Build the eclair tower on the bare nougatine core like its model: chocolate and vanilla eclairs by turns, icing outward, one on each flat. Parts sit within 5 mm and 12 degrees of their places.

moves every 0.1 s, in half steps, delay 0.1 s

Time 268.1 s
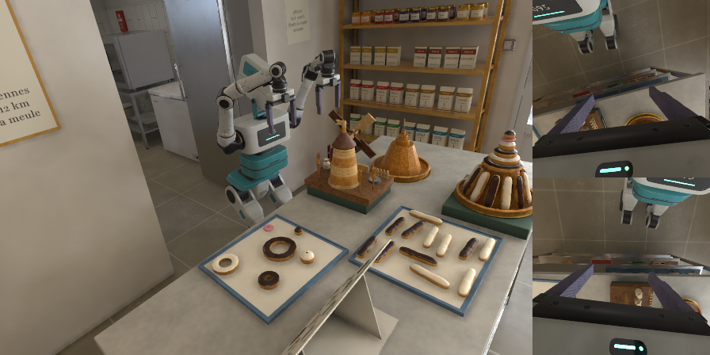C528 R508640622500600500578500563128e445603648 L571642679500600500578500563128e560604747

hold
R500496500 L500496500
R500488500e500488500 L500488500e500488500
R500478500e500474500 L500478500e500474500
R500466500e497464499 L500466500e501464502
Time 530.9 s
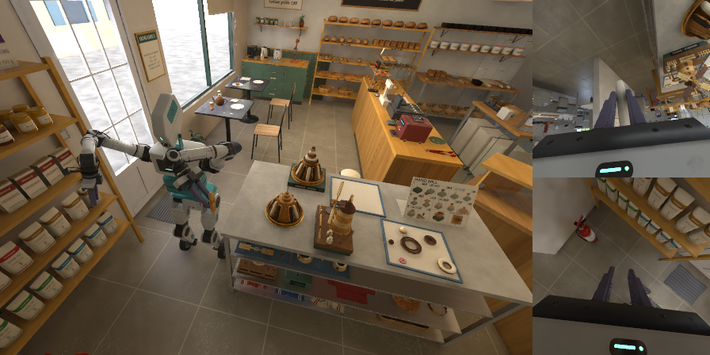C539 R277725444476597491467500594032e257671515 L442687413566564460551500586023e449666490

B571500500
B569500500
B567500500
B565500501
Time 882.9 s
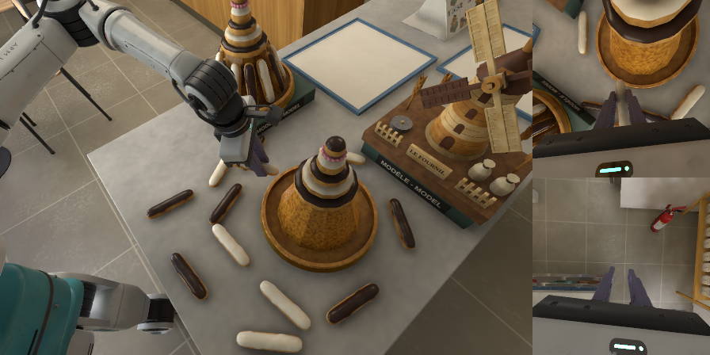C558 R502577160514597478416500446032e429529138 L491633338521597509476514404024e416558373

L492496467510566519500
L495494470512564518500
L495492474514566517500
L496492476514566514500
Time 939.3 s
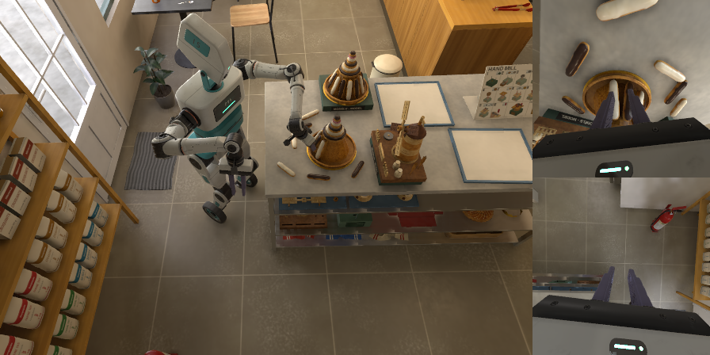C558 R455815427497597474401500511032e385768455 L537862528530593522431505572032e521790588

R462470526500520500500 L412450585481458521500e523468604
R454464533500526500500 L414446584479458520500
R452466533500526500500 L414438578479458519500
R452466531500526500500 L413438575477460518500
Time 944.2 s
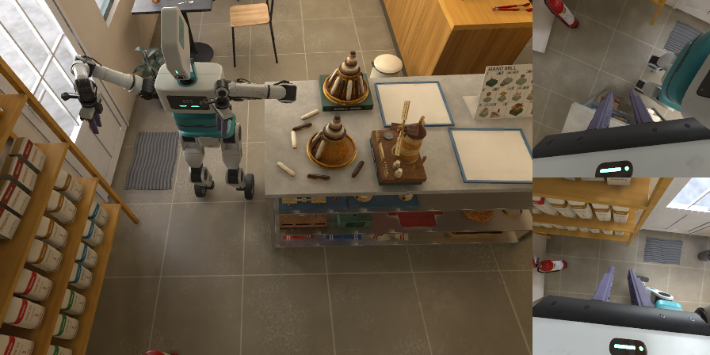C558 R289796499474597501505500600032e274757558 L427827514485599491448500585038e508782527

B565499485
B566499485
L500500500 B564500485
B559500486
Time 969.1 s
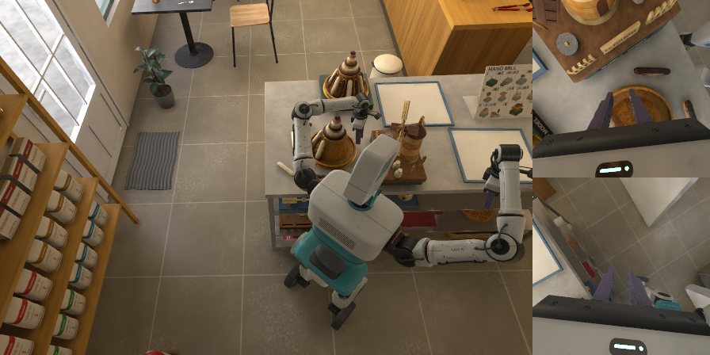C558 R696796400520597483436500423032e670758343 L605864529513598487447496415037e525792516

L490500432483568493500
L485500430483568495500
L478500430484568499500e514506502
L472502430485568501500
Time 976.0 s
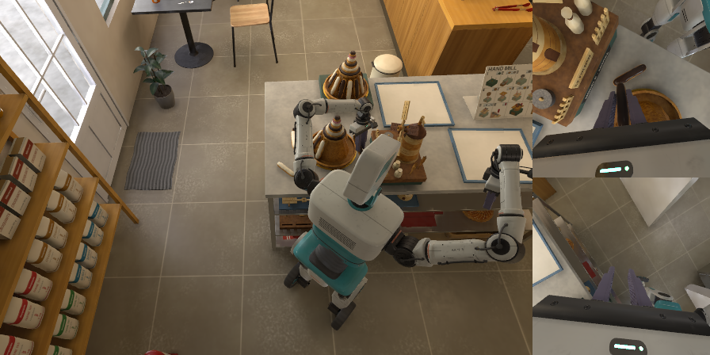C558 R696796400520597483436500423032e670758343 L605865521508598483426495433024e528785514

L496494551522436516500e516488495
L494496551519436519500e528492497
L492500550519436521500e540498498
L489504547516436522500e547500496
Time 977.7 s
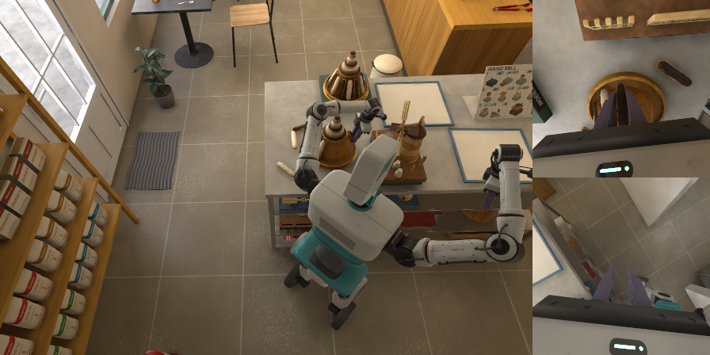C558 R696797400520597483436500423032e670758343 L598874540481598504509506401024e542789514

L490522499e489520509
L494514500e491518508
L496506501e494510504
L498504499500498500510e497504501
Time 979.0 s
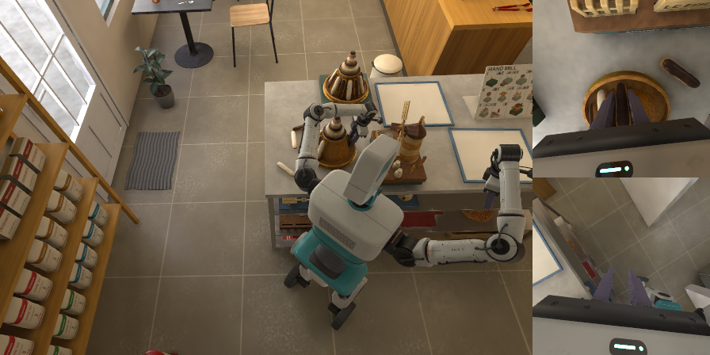C558 R696796400520597483436500423032e670758343 L597877540481598504510506401031e541792515

L528450497501498496500
L532444491506494489500
L533456477512486475500
L529474461517478461506
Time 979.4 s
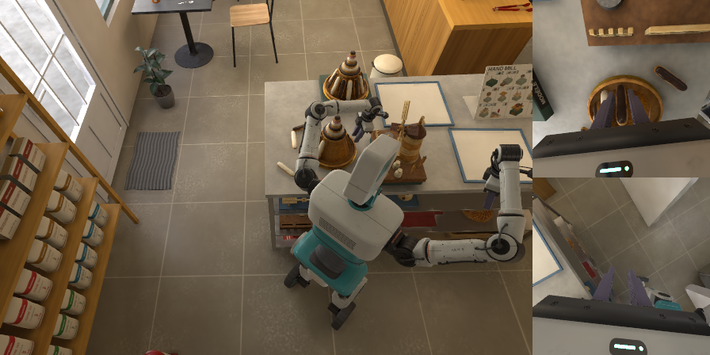C558 R696797400520597483436500423032e670758343 L603867538490599508516509402031e538787514

L523488455520476456500
L520496456522476459500
L518502457521476461500
L516504457522478463500
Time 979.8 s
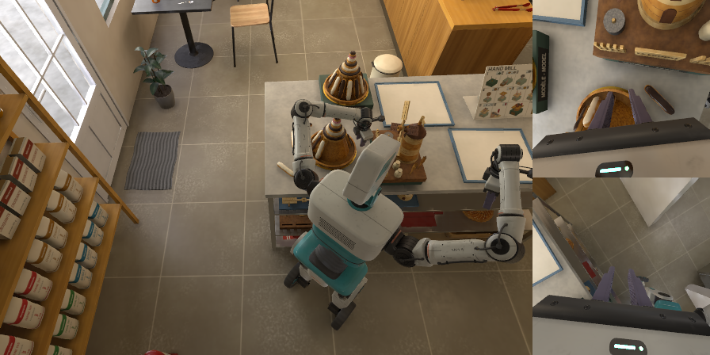C558 R696797400520597483436500423032e670758343 L608865529518595525537517409037e522785514

L514506456521480467500
L513510458520480471500
L513518458512476475500
L510526455505472478500
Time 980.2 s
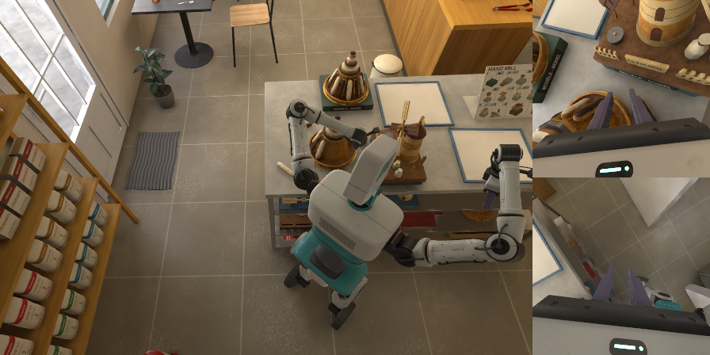C558 R696796400520597483436500423032e670758343 L611868519533584542555519419037e521786514

L496530448492466480500e534510505
L481530441483460482500
L473526447487464483500
L475526460494470486500
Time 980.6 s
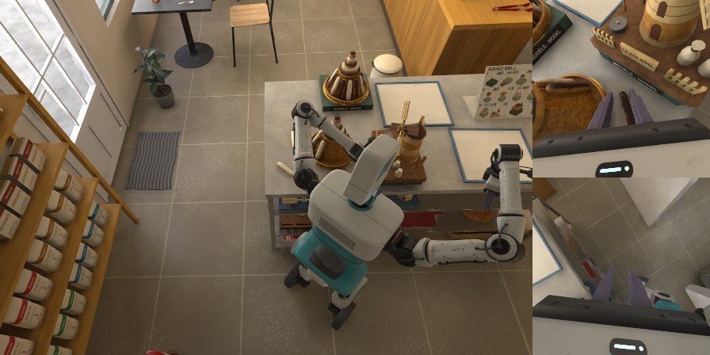C558 R696796400520597483436500423032e670758343 L608874508533583545576504435037e527789515

L484530478499480489500
L494534492502490494500
L499524497501496498500
hold
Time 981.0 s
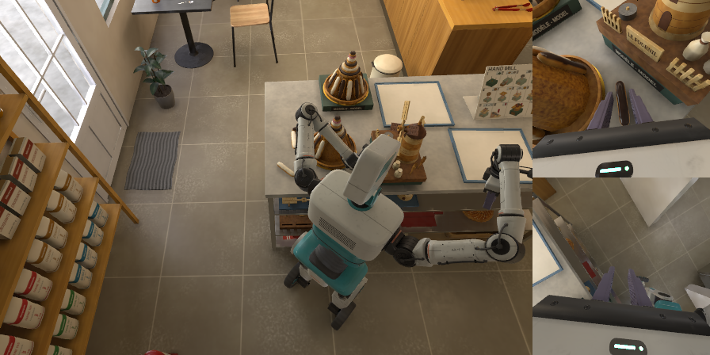C558 R696797400520597483436500423032e670758343 L606880505533581548582500443037e531794516

hold
L500500500
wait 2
L501506509500498500500
L503514516e502502501
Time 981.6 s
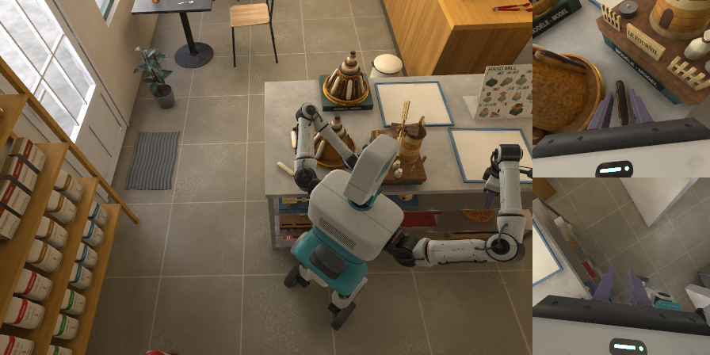C558 R696796400520597483436500423032e670758343 L606880505533581548583500444037e531794517

L504520514
L505524510
L504528506
L503526505500500500496
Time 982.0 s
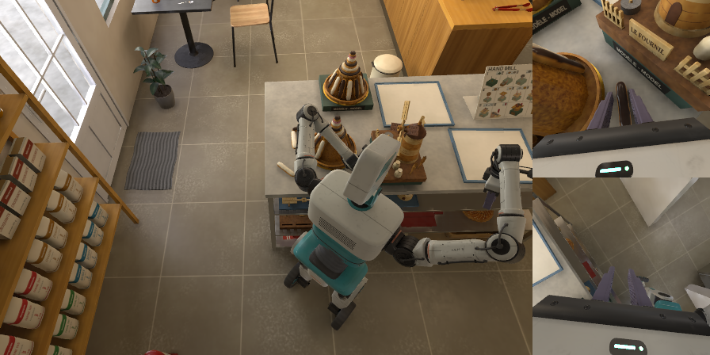C558 R696797400520597483436500423032e670758342 L607886508533581548583500444037e533797517

L501518504
L501512503
L502506501500500500496
L500504500
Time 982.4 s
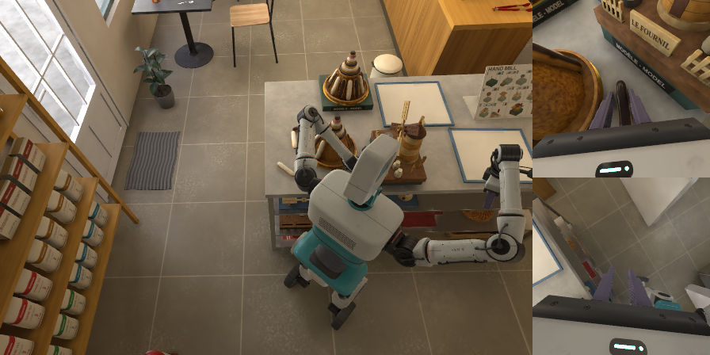C558 R696796400520597483436500423032e670758342 L607888508533581548583500444030e534799517

L500502500500500500496
hold
hold
L500500500500500500496
hold
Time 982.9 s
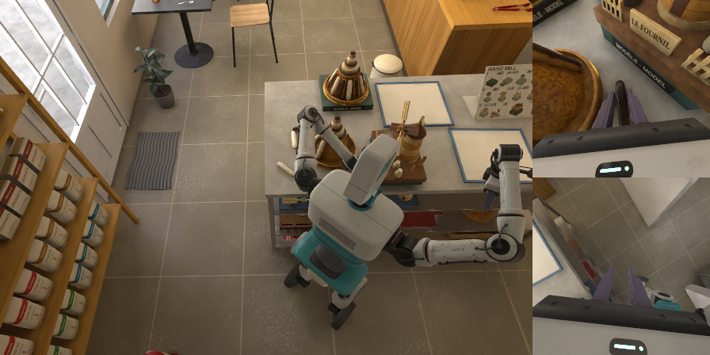C558 R696797400520597483436500423032e670758342 L607889508533581549583500444026e534799517

L500500500500500500496
hold
L500500500500500500506
L500498500
L500482500
L500464500e491472495
L499450497499506504506
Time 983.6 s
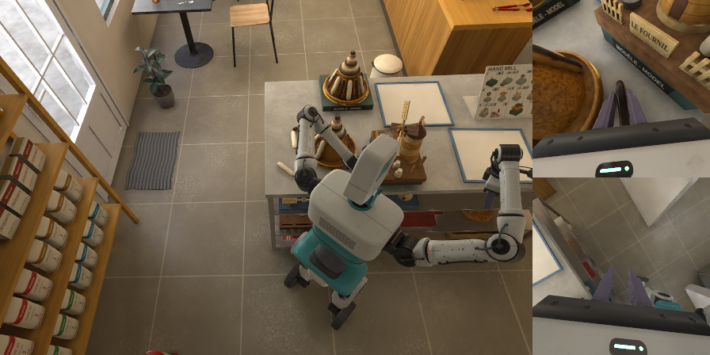C558 R696796400520597483436500423032e670758343 L607885508533581549583500444025e532796517

L499444496497514510500
L498458493492528518500
L494480492490540526500
L495494490490544530500
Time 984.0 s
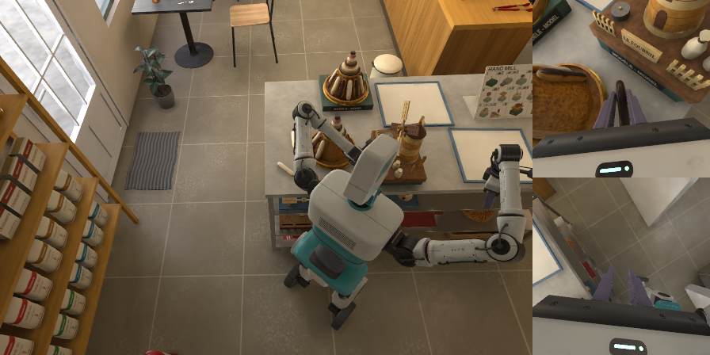C558 R696797400520597483436500423032e670758342 L606876507530587538570507429024e525788515

L492502491492546533500e501478492
L492506493493548534500e513480492
L489506494497550535500
L489504496499550537500
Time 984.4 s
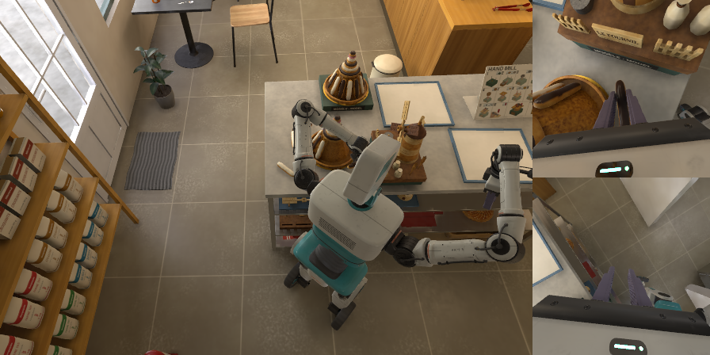C558 R696796400520597483436500423032e670758343 L604877505518595525537517409024e528784514

L485502500499548537500
L485498501499548537500
L482492505499548537500
L481484507499548537500
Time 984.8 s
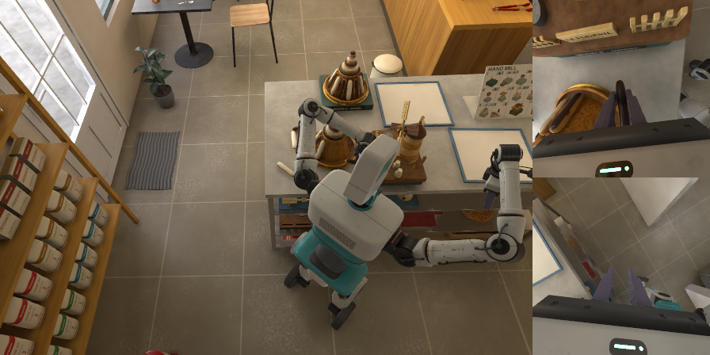C558 R696796400520597483436500423032e670758343 L601877505499598521497521402024e535783512

L479478508499550535500
L478472510501552536500
L477466514505554537500e533476483
L476466515507554536500
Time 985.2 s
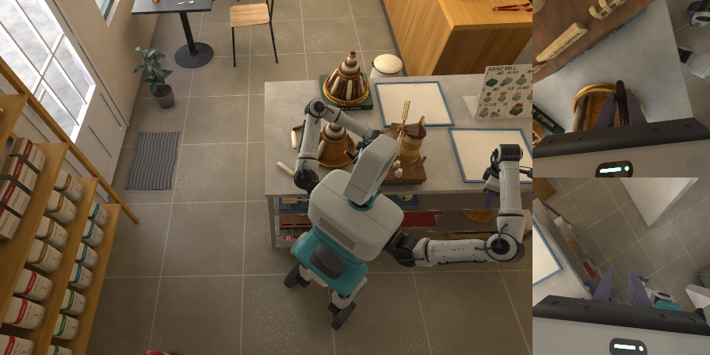C558 R696796401520597483436500423032e670758343 L596871508481595526455515412024e542779510

L476470517510554535500
L474482521513550531500
L476494524513542525500
L480514523509530518500
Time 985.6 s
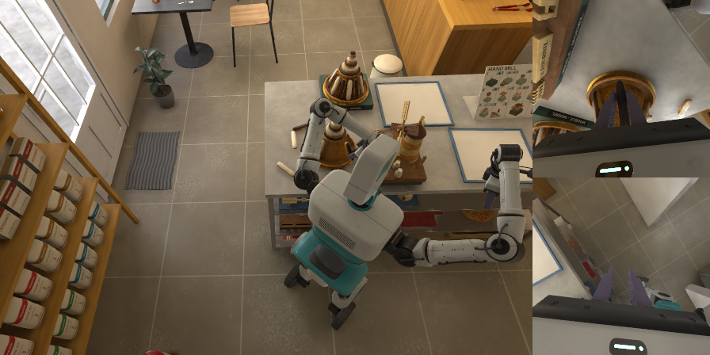C558 R696797400520597483436500423032e670758343 L591867512473586542424507436024e546776507

L483528520505518510500
L490522511
L496508505502502501500
L500500500
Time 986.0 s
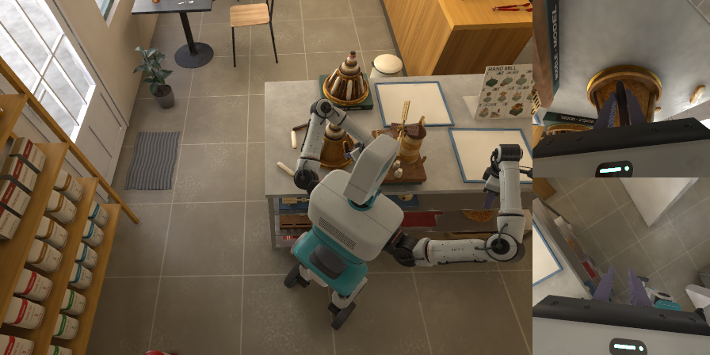C558 R696796401520597483436500423032e670758343 L589871515472584547418505442024e546778508

hold
hold
hold
L496514507
L491530516497500501500
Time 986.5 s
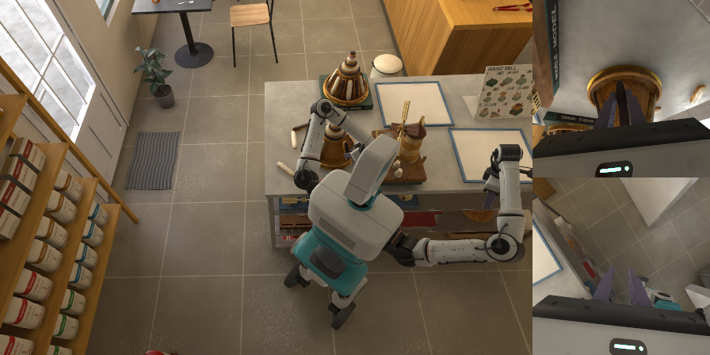C558 R696796400520597483436500423032e670758343 L588872515472584547418505442024e546779509

L488536517e489536520
L491530514500500500500e490534518
L493522510
L496512505
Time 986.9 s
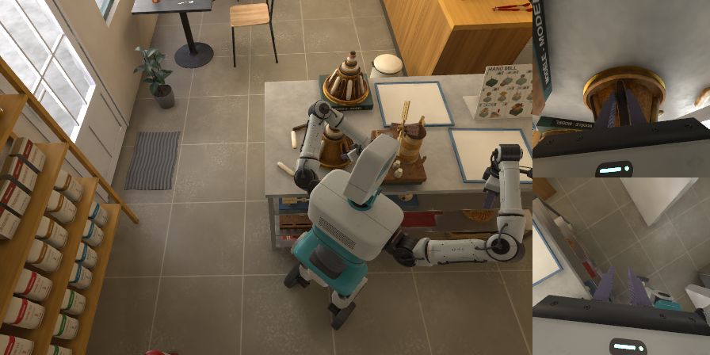C558 R696797401520597483436500423032e670758343 L586878519472584546418505442024e545785512

L497506503
L497504501500500500510
L500502500500500500507
hold
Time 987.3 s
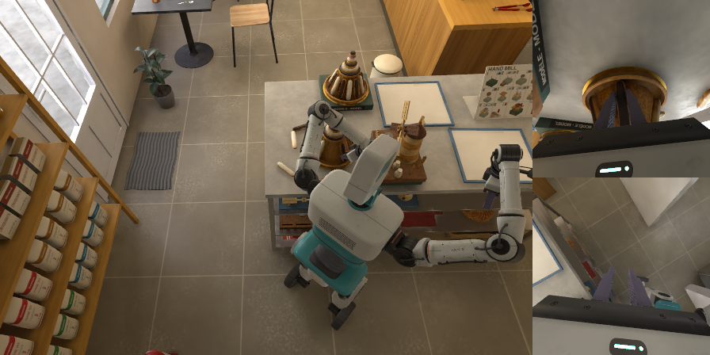C558 R696796400520597483436500423032e670758343 L586879519472584547418505442024e545785512

L500500500
hold
hold
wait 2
L506486494
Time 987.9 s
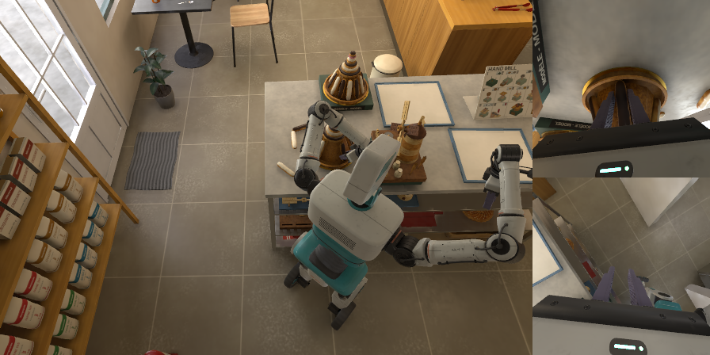C558 R696797400520597483436500423032e670758343 L586879519472584547418505442031e545785512

L512468483
L516448469498500499500
L514438456494502498500
L489444436478510489500
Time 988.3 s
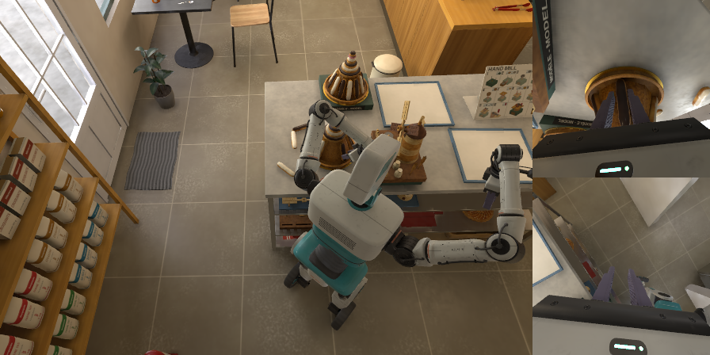C558 R696797400520597483436500423032e670758343 L589871514472585546418505442031e545780510

L460454416462516480506
L448452408453518477500
L451448404450518478500e360514499
L455456410454516481500e377526492
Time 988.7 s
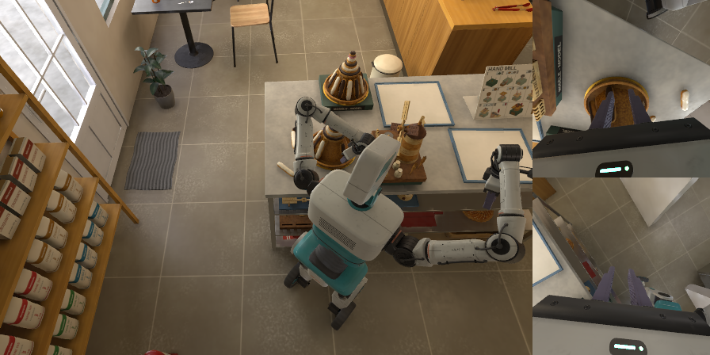C558 R696796401520597483436500423032e670758343 L581860496490597523412502452037e517780511

L459468420459512485500e398536490
L468468442470508488500
L481466467481506494500
L492480485490504499500
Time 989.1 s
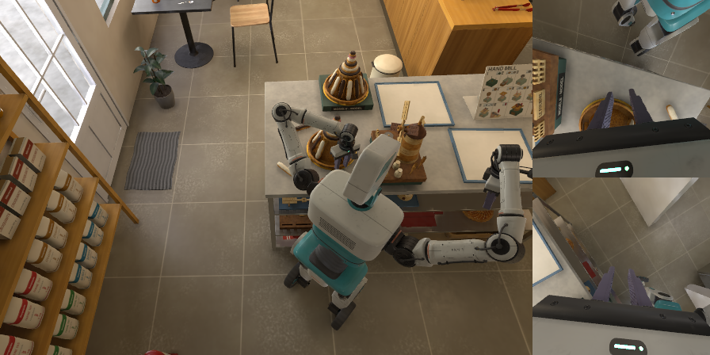C558 R696796400520597483436500423032e670758343 L573851481502600498409501459037e501785509

L497494495
hold
hold
B500500501
B500500509
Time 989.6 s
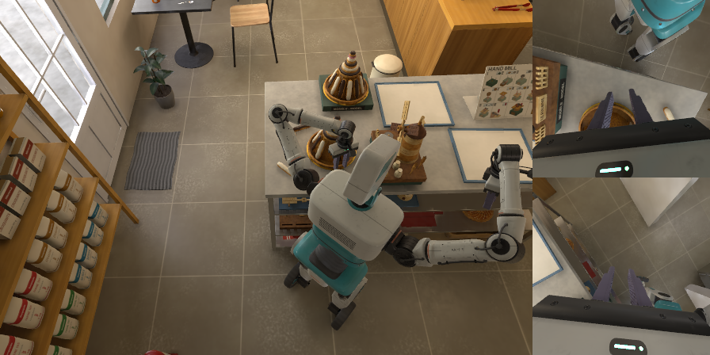C558 R696796400520597483436500423032e670758343 L572850480502600495408500460037e500786509

B500500524
R499500502 B500500540
R499500504 B500500554
L497500501 B500500563
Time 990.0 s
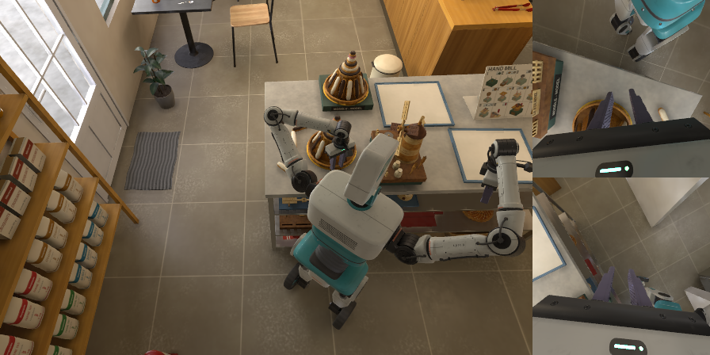C558 R695797412521597485443500418032e675758355 L564850481502600495412500452037e488786501

B500500567
B500500566
B500500560
R500500500 B500500550
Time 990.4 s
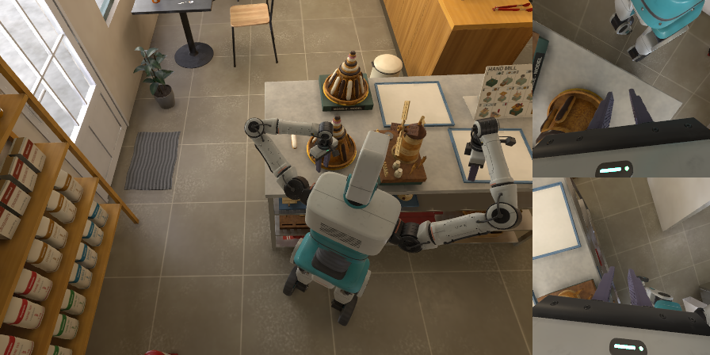C558 R688797438524597490460500408032e680758377 L546850479503600496423500436037e467786484

B500500536
R501500498 B500500520
L503500499
R503500497
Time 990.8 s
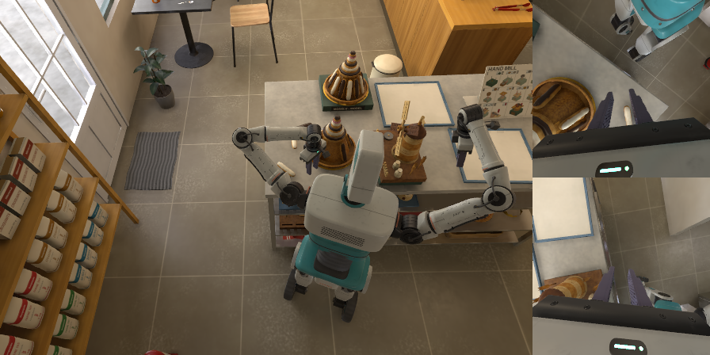C558 R683796449525597492469500405032e680758386 L538850477504600496430500429037e461786476

L502500501
hold
hold
hold
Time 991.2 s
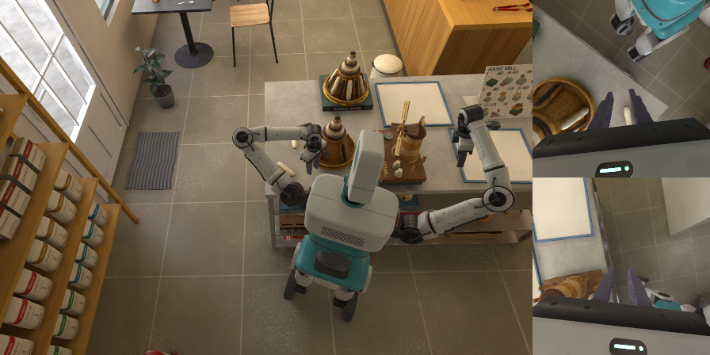C558 R683796449525597492469500405032e680758385 L539850477504600496429500429037e461786477

hold
L491510510493502496500
L480520523482504490500
L470532534474504483500
L464540541469504479500
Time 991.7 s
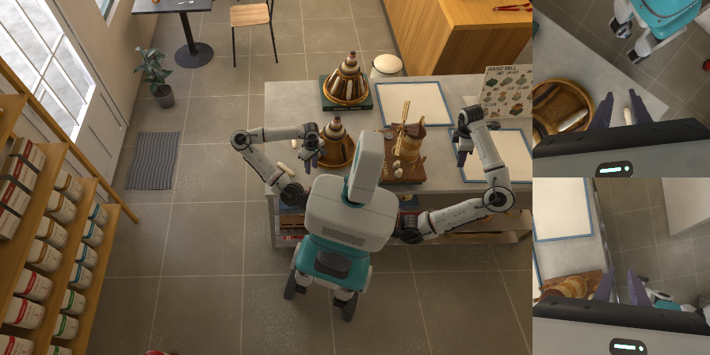C558 R684796449525597492469500405032e680758385 L536853480508599487428497431037e455794474

L461548544465504478500
L458556547461502477500
L454556550460500475500
L451550549463496471500
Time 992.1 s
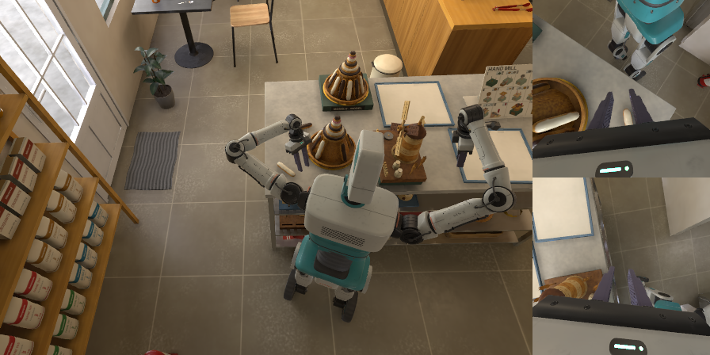C558 R684796449525597492469500405032e680758385 L527864490525588460426490434037e451804472

L444540549469492467500
L438530549474490462500
L442526542481488462500
L452528533487490469500e512516514
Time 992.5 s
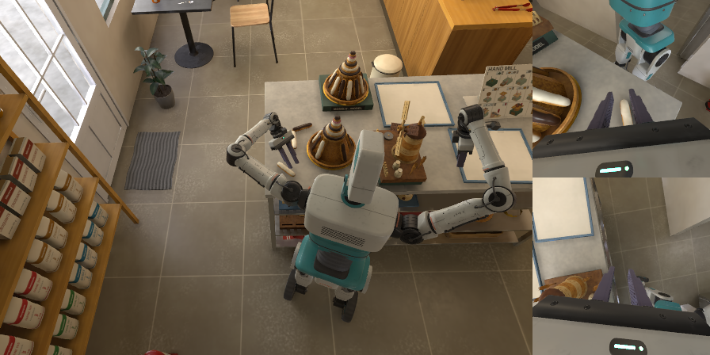C558 R683796449525597492469500405032e680758385 L515872501549566443428494431037e452810473

L471534518494494479500
L489536507499498491500
L497526501501500498500
hold
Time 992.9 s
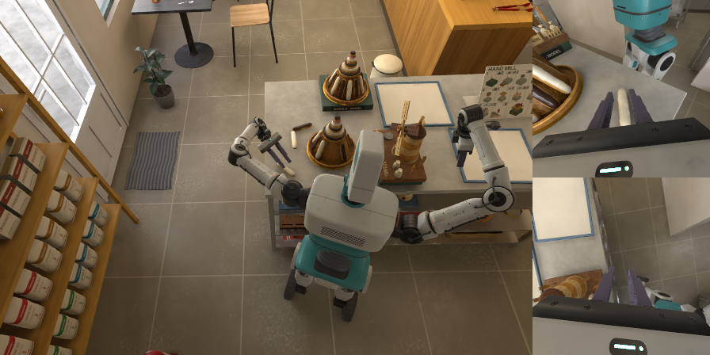C558 R684796449525597492469500405032e680758385 L509879504559556442430500428037e454812476

hold
hold
hold
L506506496500498500500
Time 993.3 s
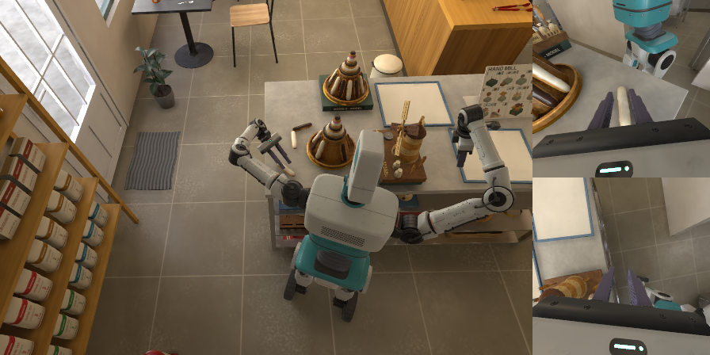C558 R684796449525597492469500405032e680758385 L509879504559556442430500429037e454812476

L509512492
L509518492
L506524494
L506528494
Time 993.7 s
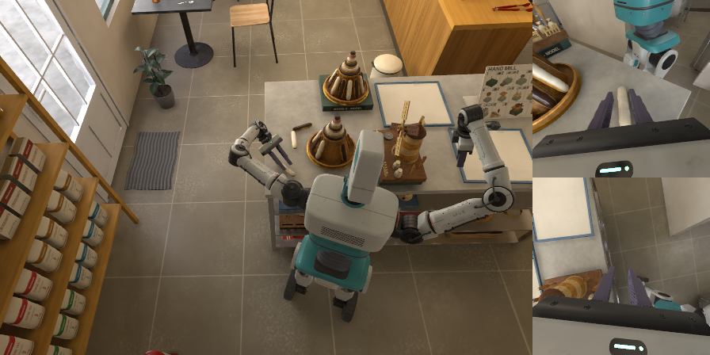C558 R684796449525597492469500405032e680758385 L511882503560556443431500428037e453813475

L506528496500500500496
L503520497
L502512501
L500506500500498500496
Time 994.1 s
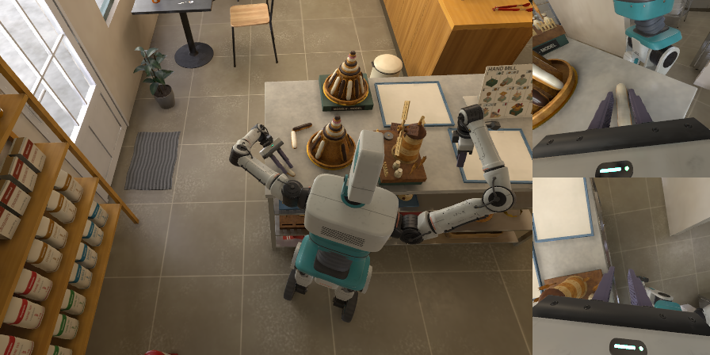C558 R684796449525597492469500405032e680758385 L512887502560556442431500428033e454815477

hold
L500502500500500500496
hold
hold
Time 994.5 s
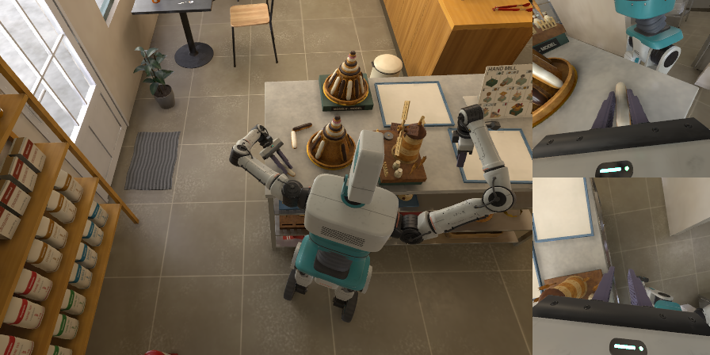C558 R683796449525597492469500405032e680758385 L512888502560556443431500428028e454815477

L500500500500500500496
hold
hold
L500482500500500500496
L502462501502500501500
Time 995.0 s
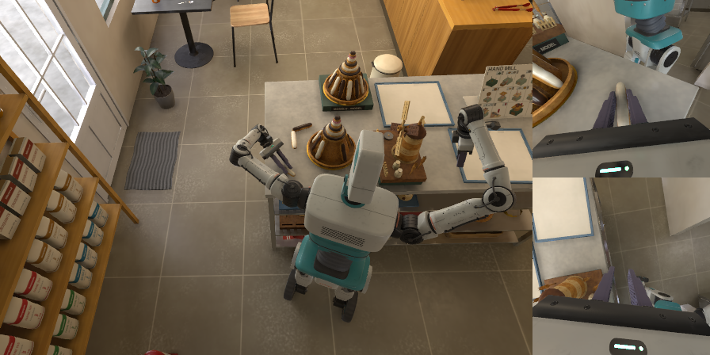C558 R684796449525597492469500405032e680758385 L512886502560556442431500428025e454815476

L513444500507502504500
L528436497511504510500
L558440496520508521496
L588452495530508531500e505464504
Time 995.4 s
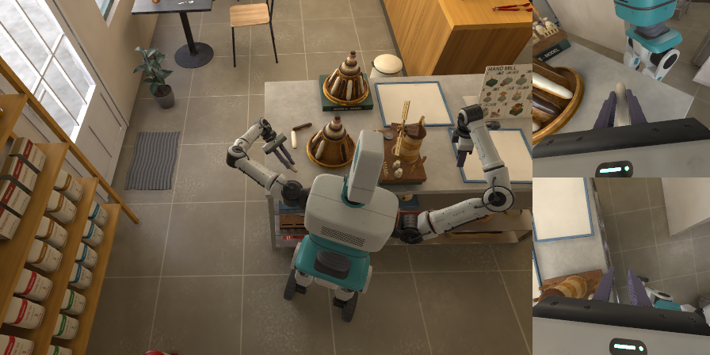C558 R683796449525597492469500405032e680758385 L519874501553566447429501430024e451810472

L605462494538508533500e524456524
L609468495538506531500e540450538
L610474497536502531500
L614476499535498528500
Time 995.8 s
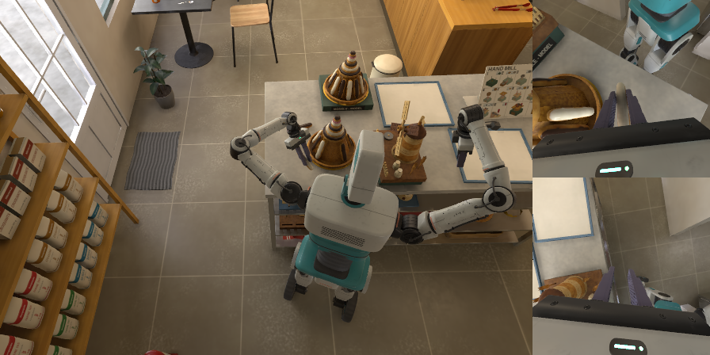C558 R683796449525597492469500405032e680758385 L542867500530589467425501434024e460799480

L618478500534494526500
L617480502530490524500
L620484507526484523500e642426543
L620486513522478522500
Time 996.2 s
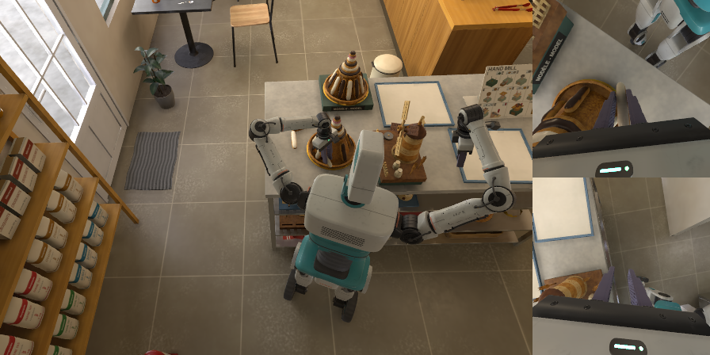C558 R683796449525597492469500405032e680758385 L568863501513599491429503429024e486784492

L617488529520472521500
L612490544521470519500
L597494565520468521500
L580502578518470523500
